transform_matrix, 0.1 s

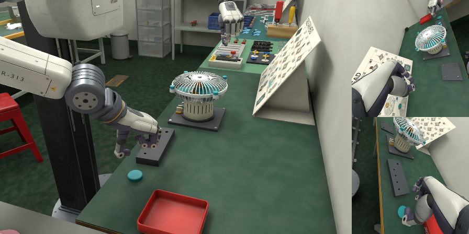R 367 -313 56, 0 1 -100, 63 78 0, 29, tips 16 16 108, 16 78 109, 6 44 70, -10 40 63, -21 39 57. L 459 258 193, 1 0 -100, -50 87 0, 0, tips 15 -37 125, 16 -56 126, 6 -43 74, -10 -40 66, -21 -39 60. Base. Camera 628 -820 459, -28 83 -48, 95 32 0
right matrix: -0.779 0.627 -0.002 0.367 0.626 0.779 0.007 -0.313 0.006 0.004 -1.000 0.056; gripper: 0.029; thumb: 0.016 0.016 0.108; index: 0.016 0.078 0.109; middle: 0.006 0.044 0.070; ring: -0.010 0.040 0.063; little: -0.021 0.039 0.057
left matrix: -0.867 -0.498 0.006 0.459 -0.498 0.867 -0.001 0.258 -0.004 -0.003 -1.000 0.193; gripper: 0.000; thumb: 0.015 -0.037 0.125; index: 0.016 -0.056 0.126; middle: 0.006 -0.043 0.074; ring: -0.010 -0.040 0.066; little: -0.021 -0.039 0.060
base: 0.000 0.000 0.000

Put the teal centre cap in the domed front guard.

right matrix: -0.720 0.694 0.005 0.366 0.694 0.720 0.004 -0.336 -0.001 0.006 -1.000 0.043; index: 0.016 0.077 0.108; middle: 0.006 0.043 0.071; ring: -0.010 0.040 0.062
left matrix: -0.867 -0.498 0.005 0.459 -0.498 0.867 0.000 0.258 -0.004 -0.002 -1.000 0.192; index: 0.016 -0.057 0.126; little: -0.021 -0.039 0.059
